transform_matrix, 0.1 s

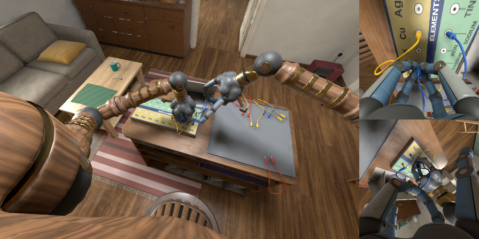R 599 43 268, 0 57 -82, -1 82 57, 0, tips 0 -8 164, 129 0 171, 0 7 164, -115 0 177. L 580 141 76, -1 -16 -99, 70 70 -12, 5, tips 0 12 178, 14 0 178, 1 -13 179, -11 0 178. Base. Camera 105 22 811, 52 17 -83, 31 -95 0
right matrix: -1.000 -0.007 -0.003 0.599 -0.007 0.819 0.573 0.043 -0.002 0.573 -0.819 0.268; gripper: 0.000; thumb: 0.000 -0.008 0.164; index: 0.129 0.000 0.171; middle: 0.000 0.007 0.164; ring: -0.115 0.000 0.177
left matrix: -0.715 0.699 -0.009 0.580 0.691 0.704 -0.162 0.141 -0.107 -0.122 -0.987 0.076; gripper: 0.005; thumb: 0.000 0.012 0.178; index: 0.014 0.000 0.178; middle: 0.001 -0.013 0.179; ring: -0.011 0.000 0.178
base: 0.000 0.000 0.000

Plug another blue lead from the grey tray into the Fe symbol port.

right matrix: -1.000 -0.007 -0.002 0.599 -0.007 0.820 0.573 0.044 -0.002 0.573 -0.820 0.268; gripper: 0.001; thumb: 0.000 -0.001 0.159; middle: 0.000 -0.002 0.157; ring: -0.116 0.000 0.177
left matrix: -0.715 0.699 -0.007 0.580 0.691 0.704 -0.164 0.139 -0.110 -0.122 -0.986 0.076; gripper: 0.000; thumb: 0.000 -0.006 0.166; index: -0.014 0.000 0.159; middle: 0.000 0.016 0.159; ring: 0.016 0.000 0.159
